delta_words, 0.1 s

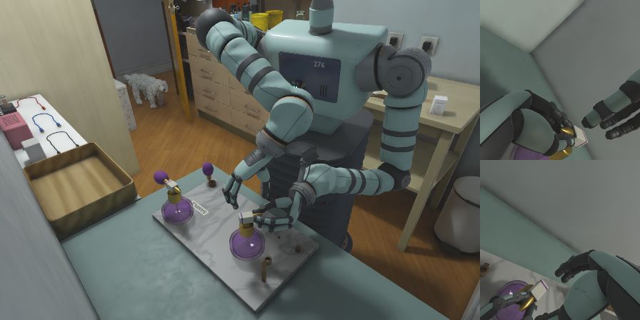R 2 421 467, -1 100 0, -94 -1 -33, 57, tips 12 4 105, 20 73 105, 5 74 106. L 20 468 462, -99 -5 -15, -13 -21 97, 4, tips 12 -31 105, 20 -49 105, 5 -46 105. Base. Camera 591, -2 57 82, 100 4 0

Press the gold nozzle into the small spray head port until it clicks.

R left 12 down 6 away 26 ccw 5 close 8t500505500i500496500m500495500 L right 1 down 1 near 4 cw 7 close 4t503489496i498507497m500502499 B500500500
